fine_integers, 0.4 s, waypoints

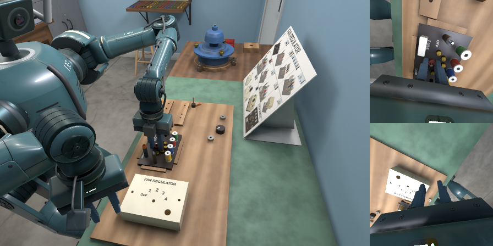R 353 -248 142, 0 0 -100, -77 -64 0, 30. L 357 39 34, -1 -2 -100, 100 -1 -1, 17. Base. Camera 560 -424 548, -17 74 -65, 98 20 -3
35327,-24778,14213,-28412,13346,80,3016,35712,3900,3378,22239,22097,-336,1728,0,0,0

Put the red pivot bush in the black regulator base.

35426,-24663,14195,-28431,13318,53,3016,35702,3901,3250,22223,22134,-112,3227,-17,-3,0
